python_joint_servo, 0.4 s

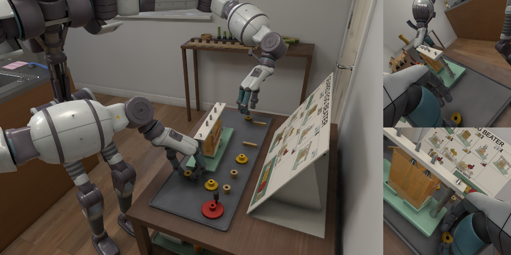R joints 85 37 -90 114 33 -61 58, 629 36 28, 3 2 -100, 86 51 3, 19, tips 22 40 152, 34 80 154, 9 80 154. L joints 99 74 -99 91 128 -63 -88, 600 439 68, 0 -4 -100, -2 100 -4, 38, tips 21 -29 153, 33 -87 155, 9 -87 154. Torso joints 503. Base. Camera 1102 -402 605, -59 60 -54, 74 67 -6
right.servo_j([1.483, 0.639, -1.573, 1.997, 0.581, -1.063, 1.016])
right.gripper.move(0.019)
right.move_thumb(0.022, 0.040, 0.152)
right.move_index(0.034, 0.080, 0.154)
right.move_middle(0.009, 0.080, 0.154)
left.servo_j([1.725, 1.287, -1.726, 1.594, 2.237, -1.100, -1.531])
left.gripper.move(0.038)
left.move_thumb(0.021, -0.029, 0.153)
left.move_index(0.033, -0.087, 0.155)
left.move_middle(0.009, -0.087, 0.154)
torso.move(0.503)
base.move(0.000, 0.000, 0.000)

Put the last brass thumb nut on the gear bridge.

right.servo_j([1.554, 0.651, -1.538, 2.050, 0.675, -1.124, 1.002])
right.gripper.move(0.005)
right.move_thumb(0.023, 0.047, 0.150)
right.move_index(0.033, 0.076, 0.153)
right.move_middle(0.009, 0.076, 0.152)
left.servo_j([1.674, 1.264, -1.731, 1.562, 2.246, -1.064, -1.573])
left.move_thumb(0.022, -0.029, 0.154)
torso.move(0.504)
